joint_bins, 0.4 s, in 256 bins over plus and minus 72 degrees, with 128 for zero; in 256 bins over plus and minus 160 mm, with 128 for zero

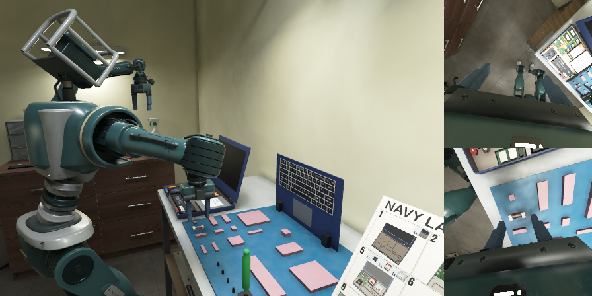R joints 58 87 -80 136 -108 76 -8, 277 -325 58, 0 -1 -100, 86 -51 0, 54. L joints 142 37 -124 80 -52 99 -146, 472 250 406, 0 0 -100, 0 -100 0, 110. Torso joints 406. Base. Camera -332 -921 490, 76 61 -21, 62 -78 -1

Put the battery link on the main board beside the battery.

126 127 127 127 125 126 129 124 128 128 128 128 128 128 128 255 128 128 128 128
